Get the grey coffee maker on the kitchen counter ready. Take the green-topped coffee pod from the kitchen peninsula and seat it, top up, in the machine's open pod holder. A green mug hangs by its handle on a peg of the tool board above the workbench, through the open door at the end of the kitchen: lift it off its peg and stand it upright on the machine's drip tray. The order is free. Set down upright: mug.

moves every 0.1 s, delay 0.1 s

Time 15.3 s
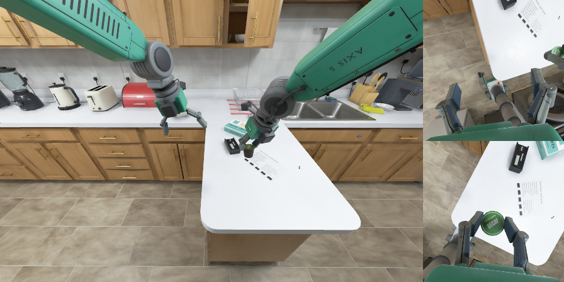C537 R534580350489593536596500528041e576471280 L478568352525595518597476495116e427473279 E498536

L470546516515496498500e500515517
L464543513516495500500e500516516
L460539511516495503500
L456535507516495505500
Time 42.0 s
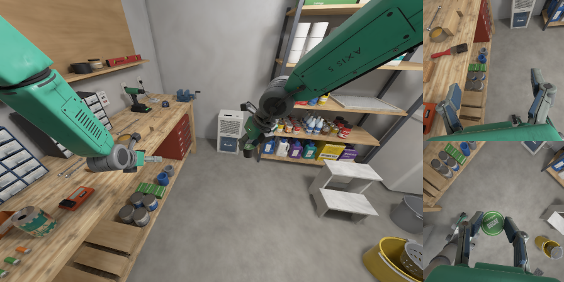C537 R533580350489593536596500528041e576471274 L429607360498571571600500502116e428489292 E498536

B571513566
B571513566
B569513564
B567511562
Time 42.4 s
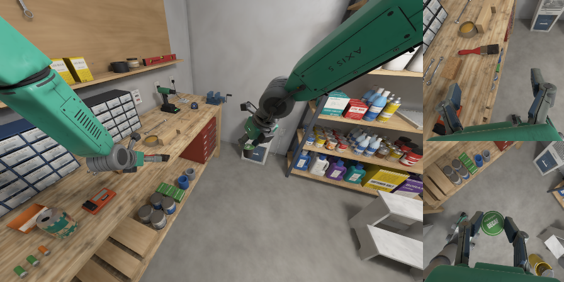C537 R533580349489593536596500528041e576470274 L429608360498571570600500502116e427489292 E498536

B562510558
B557509553
B550508546
B543507539
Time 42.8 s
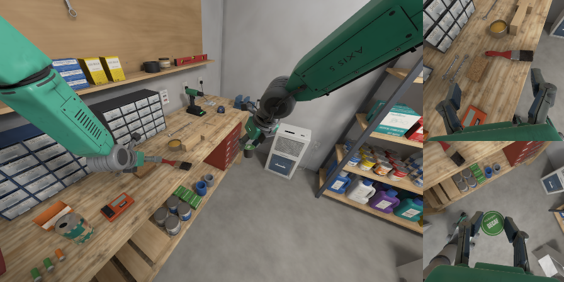C537 R534580349489593536596500528041e577470274 L429608360498571570600500502116e428488291 E498536

B535506533
B526504525
B517502516
hold
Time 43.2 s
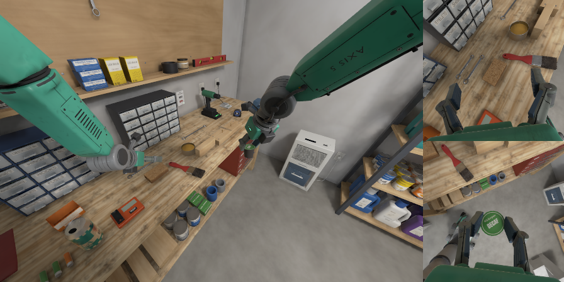C537 R534580349490593536596500528041e577470277 L430608360499571570600500502116e428488292 E498536

hold
hold
hold
hold
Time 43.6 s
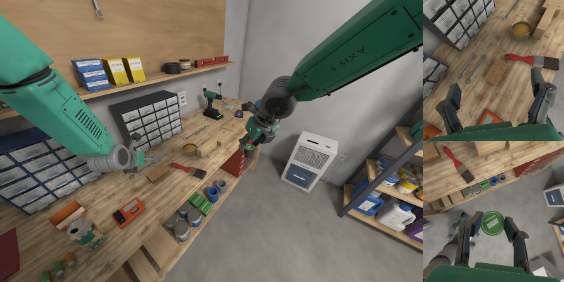C537 R534580349489593536596500528041e576470279 L430607360498571571600500502116e427488294 E498536

hold
hold
hold
hold
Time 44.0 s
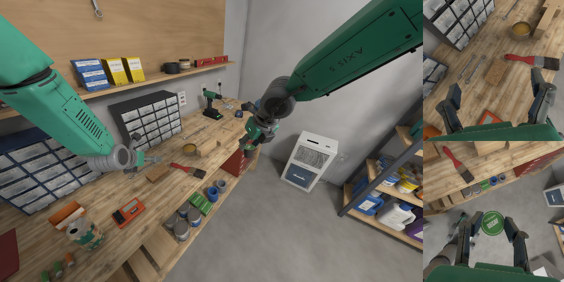C537 R534580349489593536596500528041e576470279 L429608360498571570600500502116e427489294 E498536

hold
hold
E504494
E516472
E535439
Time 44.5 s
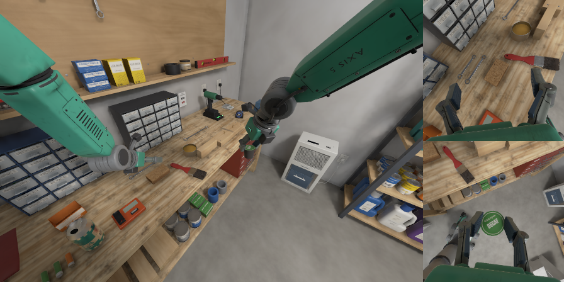C536 R535580349490593536596500528041e576471279 L430608361499571570600500502116e427489294 E499536

E554405
E568380
E574371
E569379
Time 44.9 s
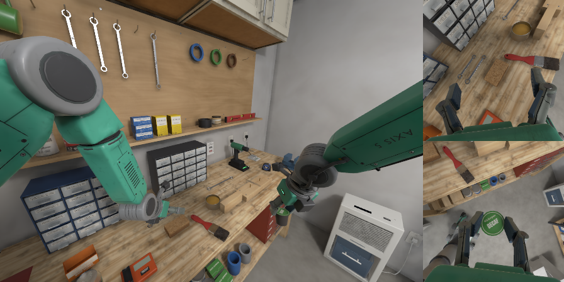C514 R560589338498593538600500506041e585479260 L460616372514571569598500480116e443497307 E511514

E555404
E534440
hold
hold
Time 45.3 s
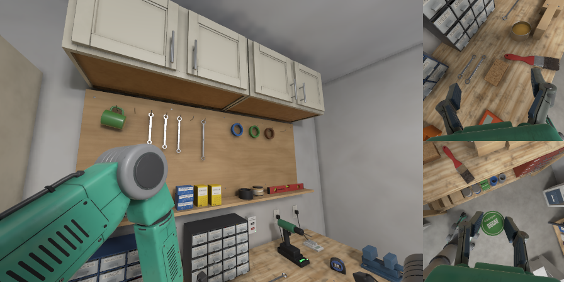C492 R583597325506593537599500484041e591488243 L493625379529571564591500459116e462506321 E524491

hold
hold
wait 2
B501501500
B506507500
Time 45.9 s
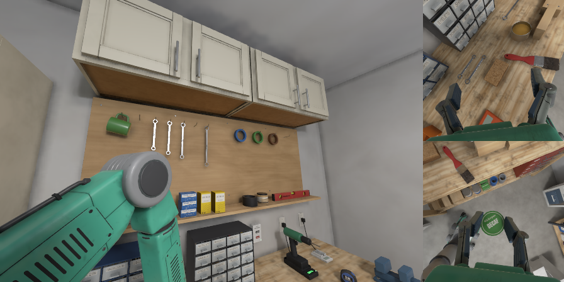C491 R584597324506593537599500483041e591488243 L495625380529571564591500458116e463506321 E525490

B514518501
B520526501
B520524501
B512514501
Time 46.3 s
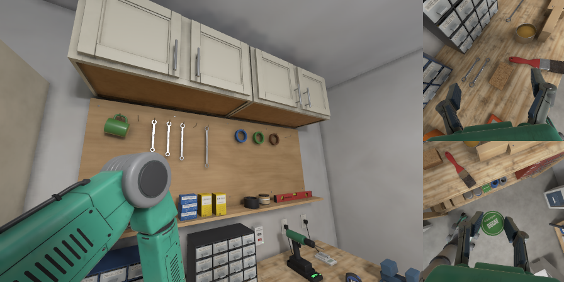C490 R582598325506593538599501483041e588488243 L493625381529571564591501458116e461507322 E525490

hold
hold
hold
hold
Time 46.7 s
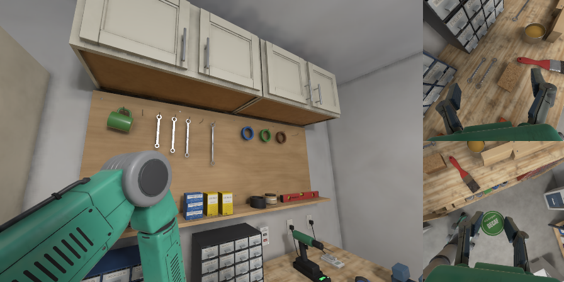C491 R585597323507593537599499483041e594488241 L496625379530571564591499458116e466506320 E525490

hold
hold
hold
hold
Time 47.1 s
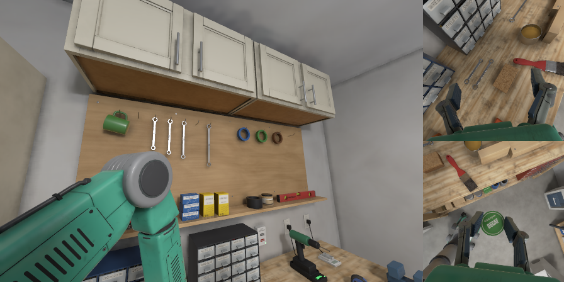C491 R583598324506593537599500483041e590488243 L494625380529571564591500458116e462506321 E525490

hold
hold
L494489500501499498478
L488478501502498495500
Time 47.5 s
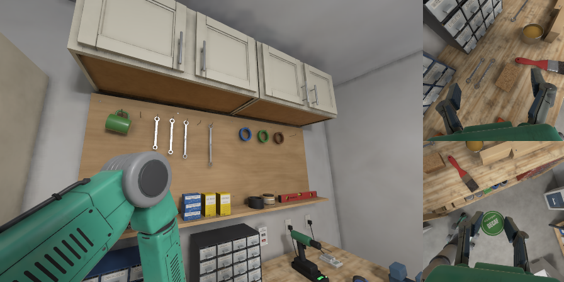C491 R584597324507593537599500483041e591488242 L495625380530571564591500458116e464506321 E525490

L479465503503497492500
L473457504504496490500
L469452505505496489500
L468452506505496489500
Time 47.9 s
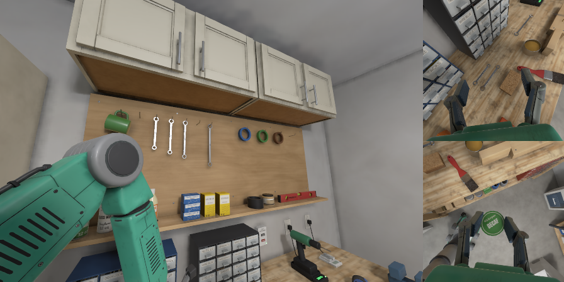C491 R584597324506593537599500483041e591488243 L485610381534564569592491463094e448498320 E525490

L469452506504495488500
L469451506504495488500
L469450506505496488500
L469450506505496489500
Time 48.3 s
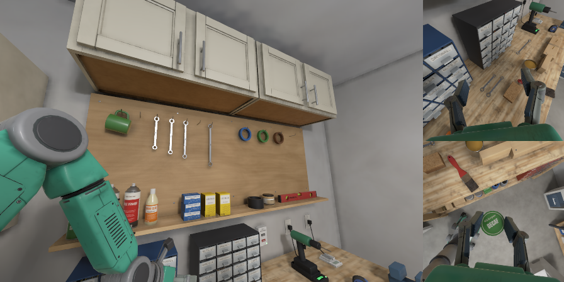C491 R584597324506593537599500483041e591488242 L472591384539553575592477468094e423490312 E525490

L470451505505495489500
L471452505505495489500
L477460504504496491500e467499476
L482468503503497493500e499489480
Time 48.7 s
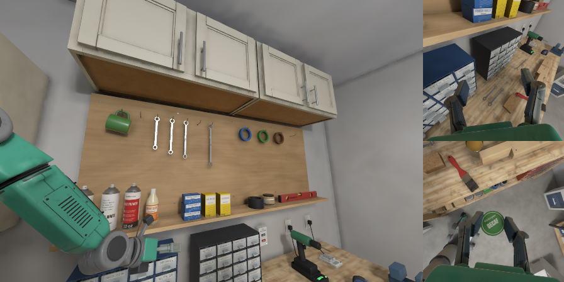C491 R584597324506593537599500483041e592488243 L460571387542541581589465472094e402487299 E525490

L485474503503497494500e537476482
L485472503503497494500e555472481
L481463503503496492500e560476479
L474454503504496489500e556482479
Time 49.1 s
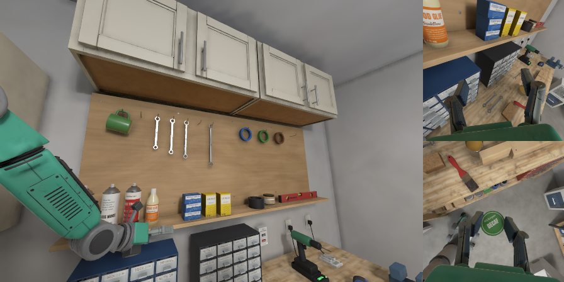C491 R585598324507593537599500483041e592488242 L452560389542534584587457474094e411479289 E525490

L470450504505496488500e547488482
L469450505505495488500e535493487
L468450506505495488500e526496491
L468451506505495488500e520498494
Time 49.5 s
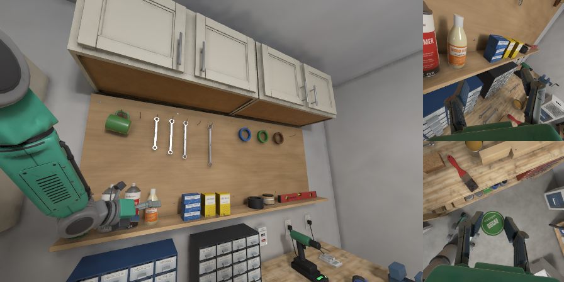C490 R584597324506593537599500483041e591488243 L439540392541521588580445476094e429473281 E525490

L468451506505495488500e519499497
L469450505505495488500e521501501
L470450505505495488500e523503506
L470451505505495488500e523504510
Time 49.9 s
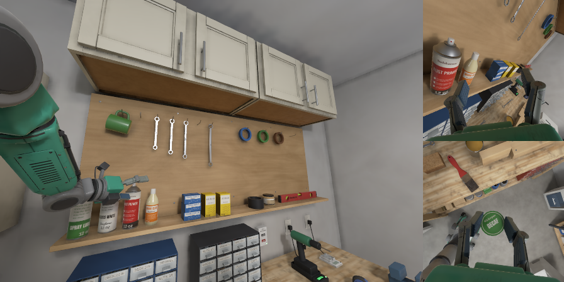C491 R584597324507593537599500483041e591488243 L426520394538509592571434477094e437472278 E525490

L470450505505495488500e522506513
L469450505505495489500e520507516
L469451505505495489500e517509520
L469451504506494488500e515510522
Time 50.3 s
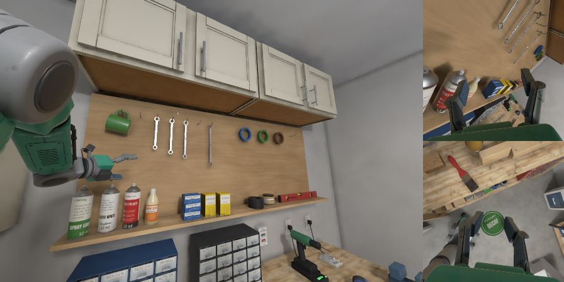C491 R584597324506593537599500483041e591488243 L411497397532496595560423477094e447475284 E525490

L469451504506494488500e512512524
L469450505505495488500e506511524
L469450505505495488500e494506517
L468451504506495488500e484500508
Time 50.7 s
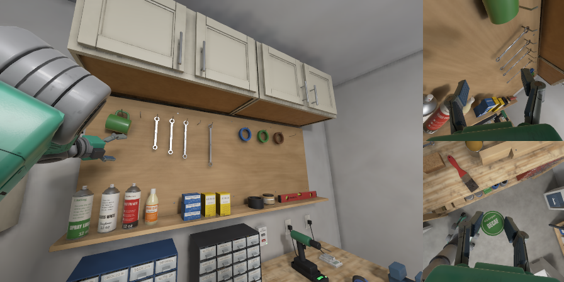C491 R584597324506593537599500483041e591488243 L400480400525487596549417476094e450478290 E525490

L469454503506495489500
L472459502505495490500
L480469501503496492500
L488480500502497495500
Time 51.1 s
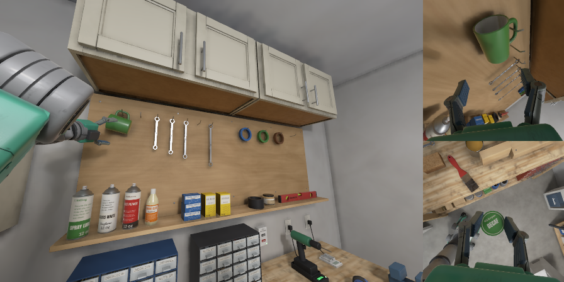C491 R584597324507593537599500483041e592488243 L388462402516477596538412473094e442478292 E525490

L495489499
L499494499501499499500
L500497498
hold
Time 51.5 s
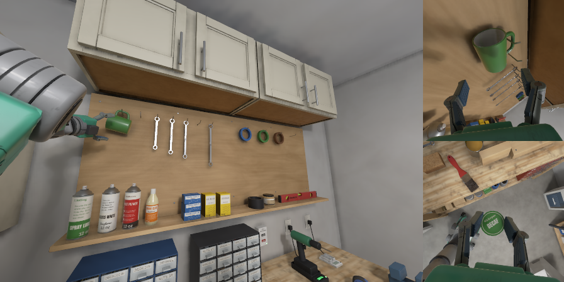C491 R584598324506593537599500483041e592488243 L386459403514476596536411472094e440477291 E525490

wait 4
L501497497
hold
hold
L501498497
hold
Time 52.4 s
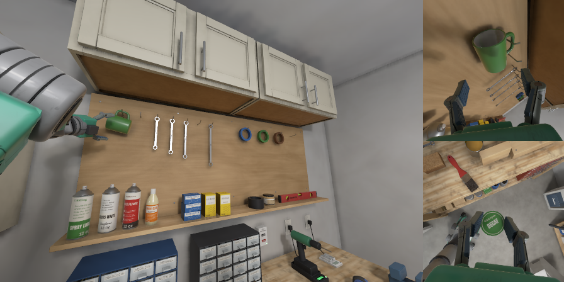C491 R584597324506593537599500483041e592488243 L386459402513476596536411472094e440477291 E525490

hold
L502496504
L502493513
L502491521
L501489524
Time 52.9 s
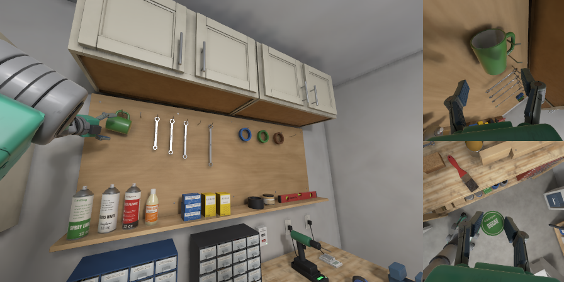C491 R584597324506593537599500483041e592488243 L386457406514476596536411472094e439478293 E525490

L500489522
L499490517
L497491514
L495490513
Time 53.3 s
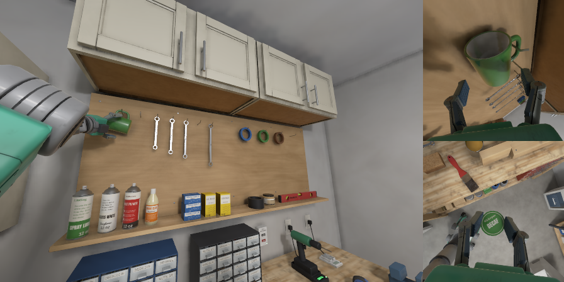C491 R584598324506593537599500483041e592488243 L385454416514476596536411473094e434481300 E525490

L495490514
L495490514
L495490513
L496491511
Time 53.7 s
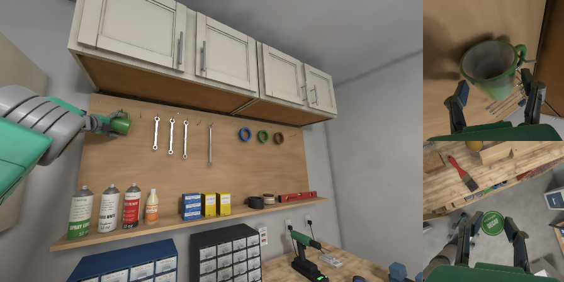C491 R584597324506593537599500483041e592488242 L383450423514476596536411473094e428485305 E525490

L497493507
hold
L502497498501500501500
hold
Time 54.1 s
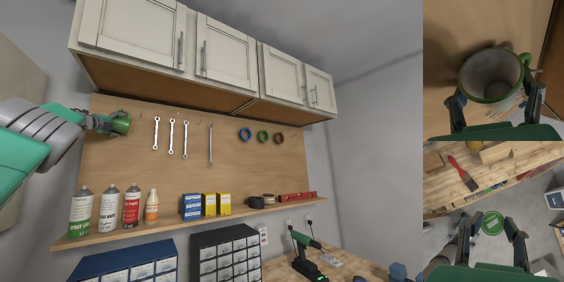C491 R584597324507593537599500483041e592488242 L381449426513476596536411472094e424488309 E525490

hold
L502498497500500500460
L502498497500500500460
L502497497500500500460
L501498497500500500460
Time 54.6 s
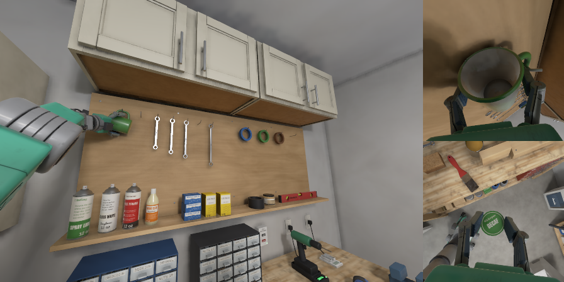C491 R585597324506593537599500483041e592488242 L382449426514475596536411472089e424488309 E525490

L500499498500500500490
L500499498500500500490
L500499498500500500490
hold
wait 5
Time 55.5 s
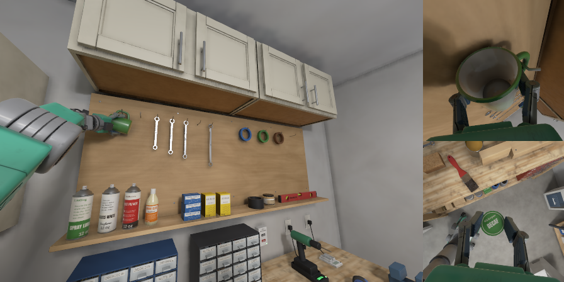C491 R584597324506593537599500483041e592488243 L382449426514475596536411472078e423488309 E525490

Le494500499
Le490499496
L500495496
L501489494
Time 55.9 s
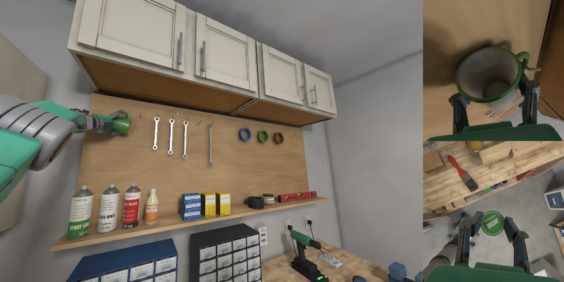C491 R584597324506593537599500483041e591488243 L382448426514476596536411472078e421487308 E525490

L504485490
L508485485
L511485480
L515484475
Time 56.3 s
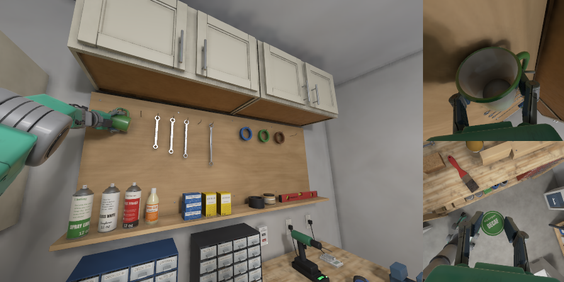C491 R585597323507593537599500483041e593488241 L383446422513477596536410474078e425484302 E525490

L520484467e521488484
L521492463
L521496462
L520500462500500501500
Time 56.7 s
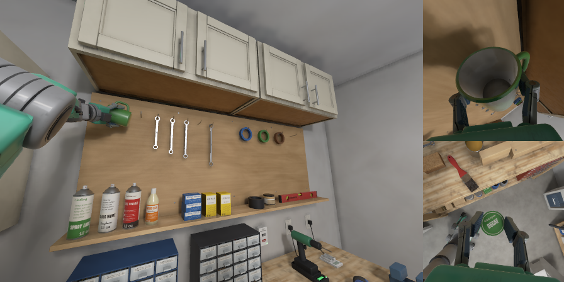C491 R585597323506593537599500483041e593488242 L389443411514475596536411472078e432479296 E525490

L520507465499501503500
L523515469498501504500
L527527477498502507500e532500488
L531537485498503509500e537507501
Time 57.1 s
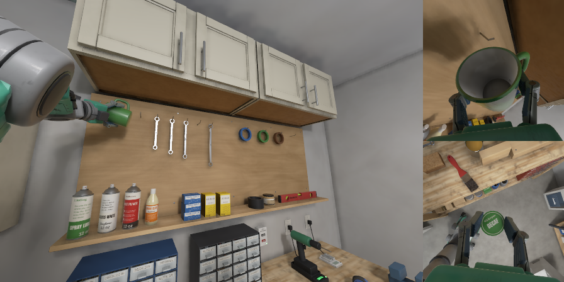C491 R584597324506593537599500483041e592488243 L398448398515477596540412473078e443475283 E525490

L532544493498504511500e534509506
L533546496497504512500e528509505
L532546495497503512500e525508504
L531546494497503512500e525509504
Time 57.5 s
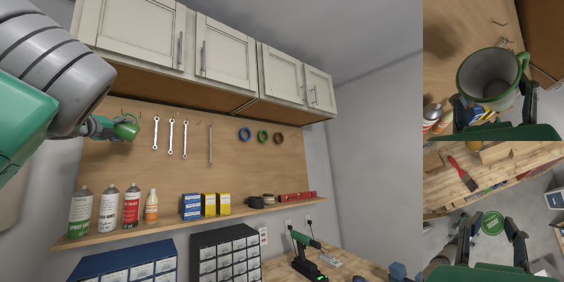C491 R584598324506593537599500483041e592488242 L413469395524484596554420473078e460478282 E525490

L531545493498504512500e523510505
L532546494498504511500
L532546495497504511500e519509503
L532546495497503512500e518509503
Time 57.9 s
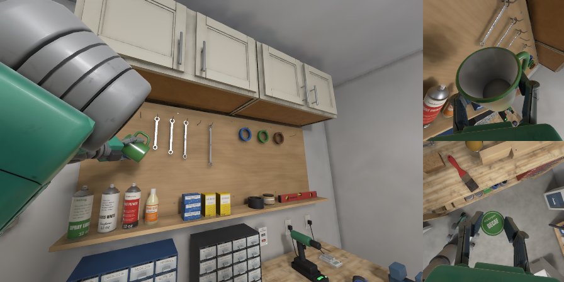C491 R584597324506593537599500483041e591488243 L424486393530490595563428473078e467481283 E525490

L531546494498503512500e511505498
L530545494498503511500e501499493
L530545494497504511500e494495491
L530544493497504511500e497497495
